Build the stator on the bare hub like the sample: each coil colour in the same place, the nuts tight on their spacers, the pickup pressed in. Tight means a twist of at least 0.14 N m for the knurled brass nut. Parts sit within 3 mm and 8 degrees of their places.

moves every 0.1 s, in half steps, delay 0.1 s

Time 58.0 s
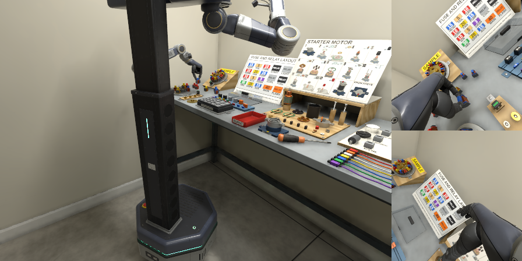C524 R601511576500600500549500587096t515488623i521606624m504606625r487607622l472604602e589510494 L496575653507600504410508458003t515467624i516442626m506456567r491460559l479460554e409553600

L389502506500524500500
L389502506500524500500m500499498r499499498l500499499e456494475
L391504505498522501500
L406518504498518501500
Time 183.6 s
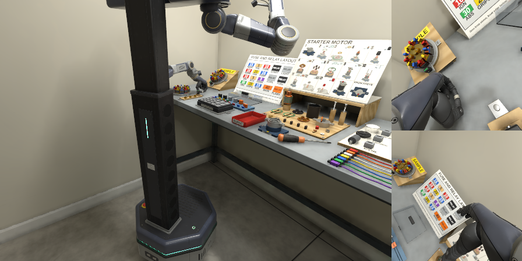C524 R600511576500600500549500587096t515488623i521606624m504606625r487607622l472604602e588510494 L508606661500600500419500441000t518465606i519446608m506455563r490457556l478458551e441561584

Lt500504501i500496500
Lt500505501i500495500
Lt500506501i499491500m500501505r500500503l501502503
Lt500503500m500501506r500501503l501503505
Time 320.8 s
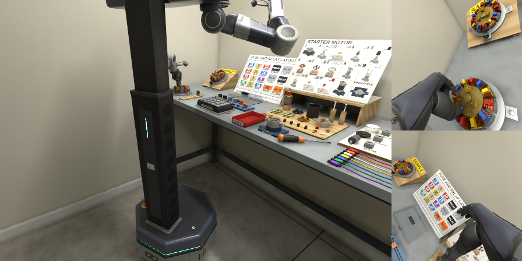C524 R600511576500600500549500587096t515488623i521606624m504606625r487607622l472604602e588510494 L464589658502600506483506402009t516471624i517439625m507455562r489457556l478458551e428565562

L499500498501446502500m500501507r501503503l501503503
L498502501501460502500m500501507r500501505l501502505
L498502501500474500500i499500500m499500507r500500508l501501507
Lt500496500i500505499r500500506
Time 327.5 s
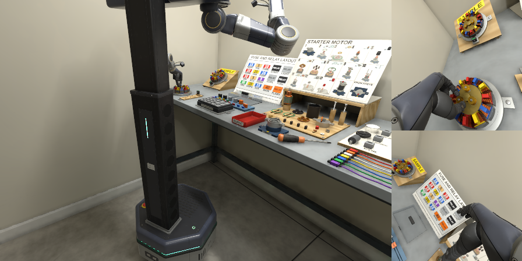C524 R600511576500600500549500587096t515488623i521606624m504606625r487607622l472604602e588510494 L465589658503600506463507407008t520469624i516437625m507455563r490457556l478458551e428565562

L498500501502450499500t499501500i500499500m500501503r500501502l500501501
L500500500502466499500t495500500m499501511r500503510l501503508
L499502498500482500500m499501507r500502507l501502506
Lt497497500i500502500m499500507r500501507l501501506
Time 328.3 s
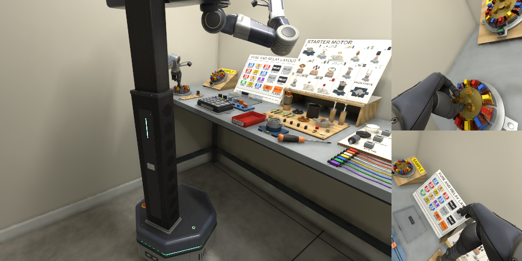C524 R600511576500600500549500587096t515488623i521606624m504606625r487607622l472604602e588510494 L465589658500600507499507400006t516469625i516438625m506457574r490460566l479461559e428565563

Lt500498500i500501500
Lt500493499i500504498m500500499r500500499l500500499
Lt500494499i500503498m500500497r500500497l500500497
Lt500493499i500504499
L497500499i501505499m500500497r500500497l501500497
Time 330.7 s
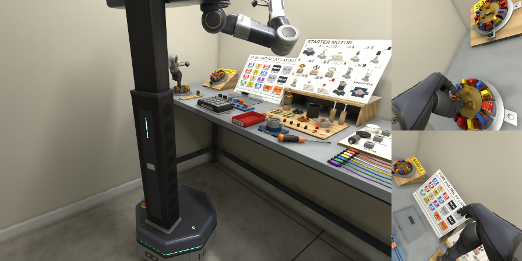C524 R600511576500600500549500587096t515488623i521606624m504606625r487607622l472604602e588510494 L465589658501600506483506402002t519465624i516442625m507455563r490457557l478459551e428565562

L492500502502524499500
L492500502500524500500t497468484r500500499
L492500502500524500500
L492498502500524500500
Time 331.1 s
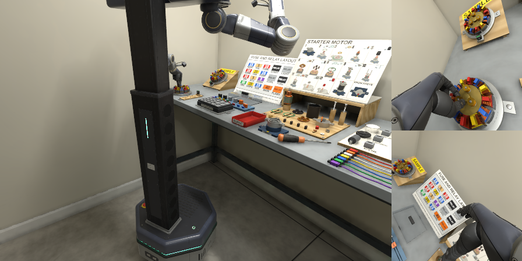C524 R600511576500600500549500587096t515488623i521606624m504606625r487607622l472604602e588510494 L465590658502600506466506406001t522464624i516442625m507455563r490457556l478459551e428565562

L492498502500524500500
L492500502502524499500t493469485
L492498502502518499500
Lt490470485i506532482
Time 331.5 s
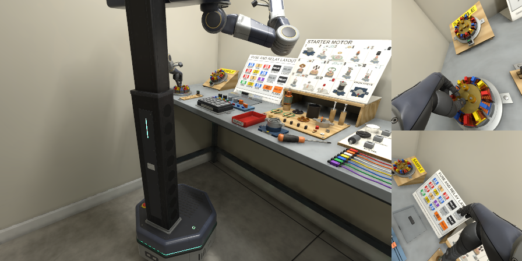C524 R600511576500600500549500587096t515488623i521606624m504606625r487607622l472604602e588510494 L465590658504600506450507413000t524463623i516442625m507455563r490457556l478459551e429565563

L493498504500502500500
hold
Lt488471485
Lt492476489i505527487
L494498501500492500500t496491497i502511496
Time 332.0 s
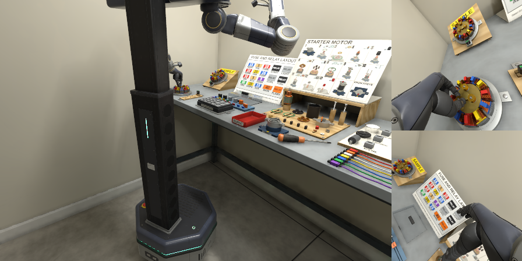C524 R601511576500600500549500587096t515488623i521606624m504606625r487607622l472604602e588510494 L465590658504600505449506414000t524463623i516442625m507455563r490457556l478459551e430565564

L494498501500482500500t500501500i500499500
L496498500500478500500t500502500i500498500
L499500498501478502500t499502500i499497500
L499500498503486501500t499503500i500497500
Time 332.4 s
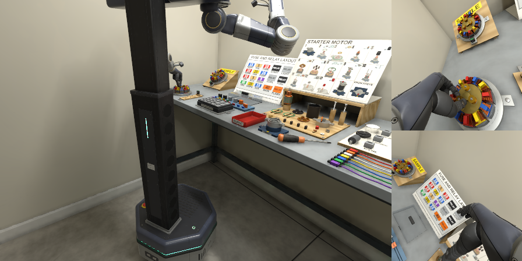C524 R600511576500600500549500587096t515488623i521606624m504606625r487607622l472604602e588510494 L464589659503600505459506409003t526465624i516440625m507455563r490457556l478459551e429565563

L499498498502496499500t499503500i500497500
Lt499503500i500499500
Lt497502500i500499500m500500502r500501502l500500502
Lt494502501m500502506r500503503l501501504
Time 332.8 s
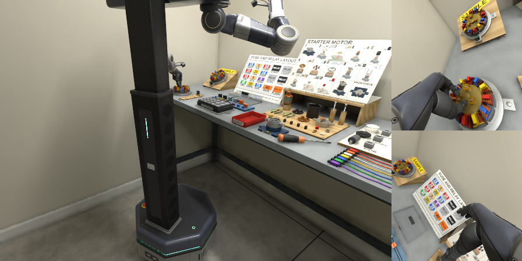C524 R600511576500600500549500587096t515488623i521606624m504606625r487607622l472604602e588510494 L464589658503600506464507407008t524469623i516437625m507455563r490457556l478459551e428565562

Lt493502501i499499500m500501504r500501505l500501503
Lt494502501m500501507r500501503l501502505
Lr500500502l500500503
Li500499500m500500505r500500502
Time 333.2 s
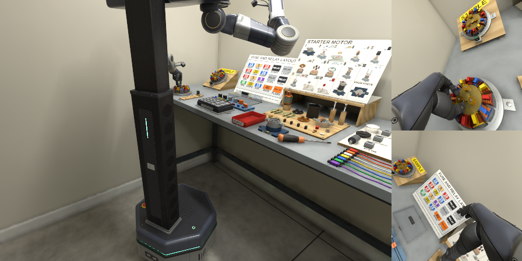C524 R600511576500600500549500587096t515488623i521606624m504606625r487607622l472604602e588510494 L464589658503600506464507407010t517471624i515436625m507456569r490459561l478460555e428565562

Lt499500500r500500502l501500502
Lm499500502r500500502l501501502
Lr500500502l501501502
L499492498r500500502
L499480498r500500502
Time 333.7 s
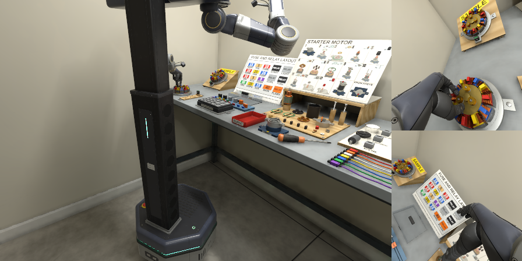C524 R600511576500600500549500587096t515488623i521606624m504606625r487607622l472604602e588510494 L464589658503600506464507407011t515472625i515434625m506457574r490459564l479461559e428565562

L497474499500492500500
L497482499498474501500
L499490498500458500500
L497496499500452500500
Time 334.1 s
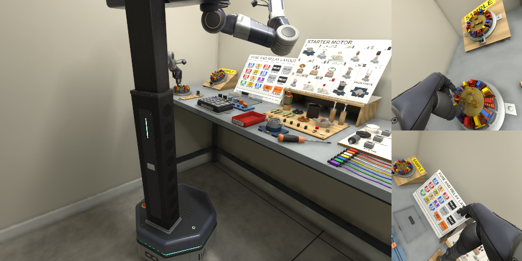C524 R600511576500600500549500587096t515488623i521606624m504606625r487607622l472604602e588510494 L464585658502600506469507405011t515472625i515434625m506457574r490459565l479461560e429565563

L497500499500452500500e519500506
L500502500500450500500
L501502497500456500500
L497500499500468500500
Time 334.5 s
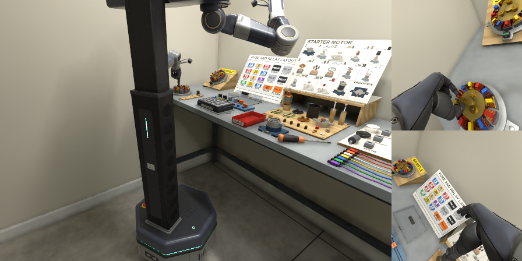C524 R600511576500600500549500587096t515488623i521606624m504606625r487607622l472604602e588510494 L465585658499600506510506401011t515472625i515434625m506457574r490459565l479461560e432565565

L497500499500482500500
hold
hold
L497500499500500500500
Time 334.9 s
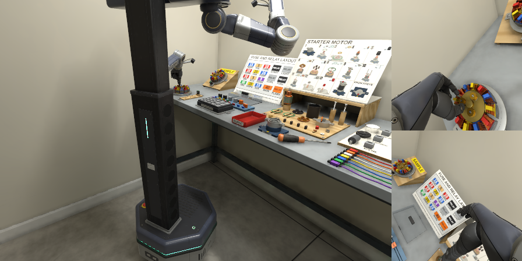C524 R600511576500600500549500587096t515488623i521606624m504606625r487607622l472604602e588510494 L465585658498600507526507404011t515472625i515434625m506457574r490459565l479461560e434564566

hold
L497502499t500497499i500502499
L496510500t500493498i501506498m500500498r500500499l500500499
L495518498t500498500i500501500m501500500r500500501l501500500
L495520498t500496499i500503500m500500499r500500499l500500499
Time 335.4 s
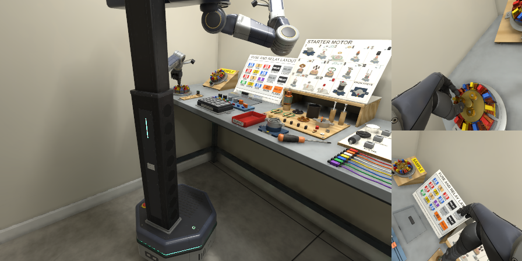C524 R600511576500600500549500587096t515488623i521606624m504606625r487607622l472604602e588510494 L465586658498600507526507404007t515469624i516437624m506457574r490459565l479461560e434564566

L497514499t500496499i500504499m500500497r500500497l500500497
L497506499r500500497l500500497
Lt501493499i501505499m500500497r500500497
Lt500494499m500500497r500500497l501499498
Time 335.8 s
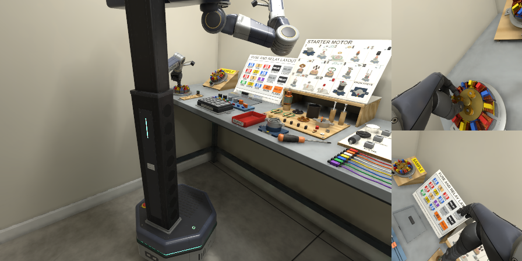C524 R600511576500600500549500587096t515488623i521606624m504606625r487607622l472604602e588510494 L464589658498600507526507404004t516467623i516439624m506456570r490459562l479461557e433565565

Lt500493498m500500497l501499498
Li500506498m500500497r500500497l501499498
Lt500492498i500507498m500500497l500500498
Li501507498m500500497r500499497l500500498
Lm500500497l500500498
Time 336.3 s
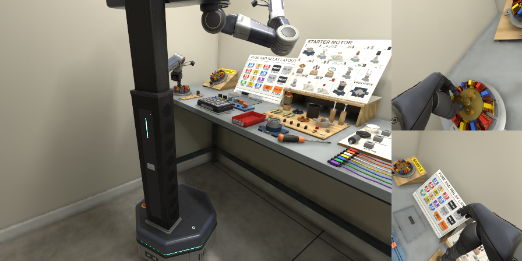C524 R600511576500600500549500587096t515488623i521606624m504606625r487607622l472604602e588510494 L464589658498600507526507404004t516466624i516439624m506456566r490459559l479460554e433565565

hold
Lt500493498i501506498m500499499l500499499
Lt500498499i500502499
Lt500501500i500499500m500500501r500500501l500500501
L496502502500508500500
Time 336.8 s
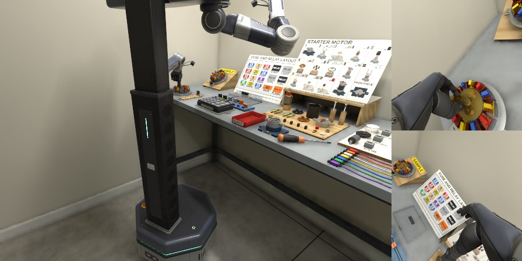C524 R600511576500600500549500587096t515488623i521606624m504606625r487607622l472604602e588510494 L464589658498600506526507404005t516467624i516439624m506455563r490459557l478459552e433565565

L496500500500522500500
L496500500500540500500
L496500500500552500500
L496498500502546499500
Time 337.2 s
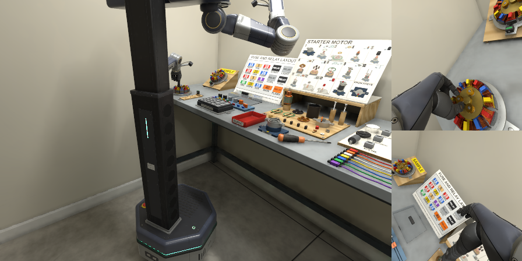C524 R600511576500600500549500587096t515488623i521606624m504606625r487607622l472604602e588510494 L464590658499600506503506400007t516469624i516438625m506456564r490459558l478460553e430565563

L497498499502532499500t499501500i499499501m500501506r500501504l500501504
L497498499500516500500
L500498500499506498500t499498500i500501500m500500509r500501507l501501506
Lt500496500i501505500
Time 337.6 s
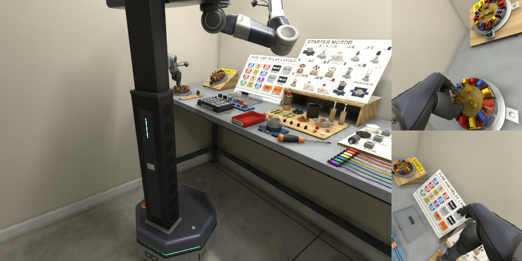C524 R600511576500600500549500587096t515488623i521606624m504606625r487607622l472604602e588510494 L464589658501600507483507402007t515469624i515436626m507457570r490460562l478461557e428565562

L497500499
Lt500501500i500504500
Lt500497499i500503499
Lt501492498i501507498m500500498r500500498l500500498
Lt501489497i501509497m500500497r500500497
Lm500500497l501500497
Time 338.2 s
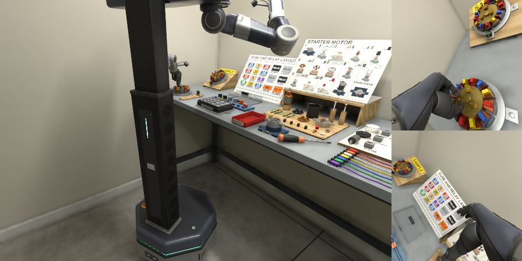C524 R600511576500600500549500587096t515488623i521606624m504606625r487607622l472604602e588510494 L464589658501600506483507402005t515468624i516440626m507457574r490460565l479461559e428565562

Lt501489497i501510497m500500497r500500497
Lm500500497r500500497l501499497
Lm500500497
Lm500500497r500500497l500500498
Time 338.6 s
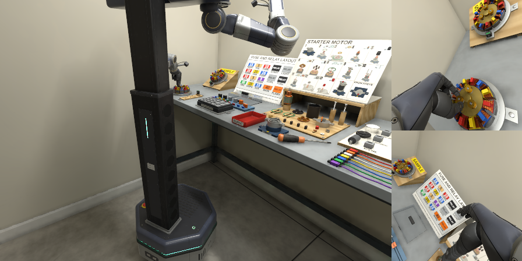C524 R600511576500600500549500587096t515488623i521606624m504606625r487607622l472604602e588510494 L464589658501600506483507402004t514467624i516440626m507456570r491460561l479460555e428565562

Lm500500497l500500498
Lm500500497r499499497l500500498
L496502500
Lm500500497l500499498
hold
Lm500499498r500499499l500499499
hold
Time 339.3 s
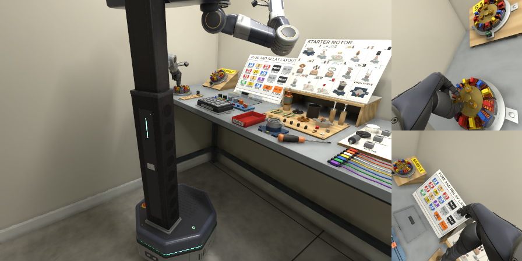C524 R600511576500600500549500587096t515488623i521606624m504606625r487607622l472604602e588510494 L464589658501600507483507402004t514467624i516440626m507456564r490459557l478459552e428565562

Lt502483494i503517493r500498500
Lt504472488i505527487m500500501
L497500499500504500500t505466484i507532483
L497500499500514500500m499500500
L496500500500524500500m500500499r500500499l500499500
L496500500502526499500
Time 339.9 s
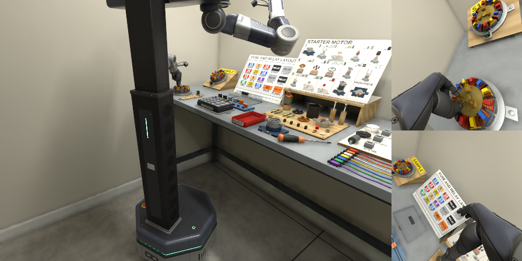C524 R600511576500600500549500587096t515488623i521606624m504606625r487607622l472604602e588510494 L464589658501600506480506402003t515466624i516441625m507455564r490457557l478459551e428565562

L496500500502526499500
L496500500500526500500
L496500502500526500500
L498500501500526500500t500468485
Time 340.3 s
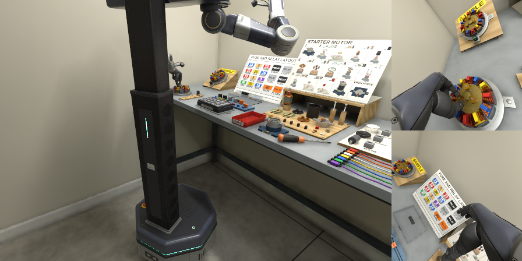C524 R600511576500600500549500587096t515488623i521606624m504606625r487607622l472604602e588510494 L464589659503600506459507409002t518465624i516441625m507455563r490457556l478458551e429565562

L497500499499526498500
L498500501499526498500
L498500501500520500500
L497500499500510500500
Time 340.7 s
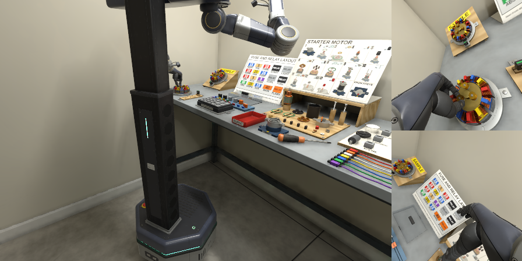C524 R600511576500600500549500587096t515488623i521606624m504606625r487607622l472604602e588510494 L464589659504600505444507418002t520465624i516441625m507455563r490457556l478458551e431565565

Lt496468485i507532483
hold
Lt495468485i507533482
L499500498502506499500
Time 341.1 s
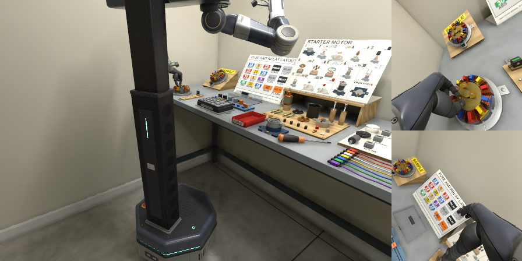C524 R600511576500600500549500587096t515488623i521606624m504606625r487607622l472604602e588510494 L463589659504600505438507422002t521465624i516441625m507455563r490457556l478458551e432565566

L500500500500516500500
L498500501500522500500t494468485
L498500501500524500500
L498500501500526500500
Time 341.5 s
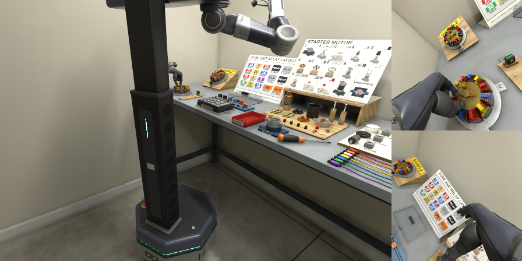C524 R600511576500600500549500587096t515488623i521606624m504606625r487607622l472604602e588510494 L464589659505600505429507430002t521465624i516441625m507455563r490457556l478458551e434564567

L498500501500526500500t492468485
L498500501500520500500
hold
L499500494499504498500t509474487
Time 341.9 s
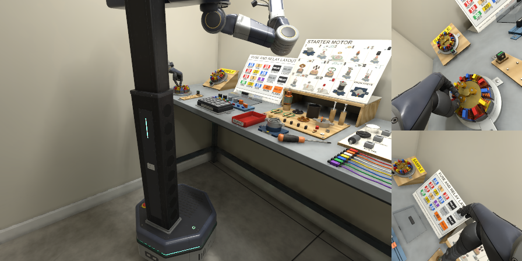C524 R600511576500600500549500587096t515488623i521606624m504606625r487607622l472604602e588510494 L463589660505600505420507441000t510457621i516444625m507455563r490457556l478458551e437564572

Lt509489494i505526485
hold
L491498487498500501500t509490495i505524487r500499499l500500499
L495498494t508496499i503519491
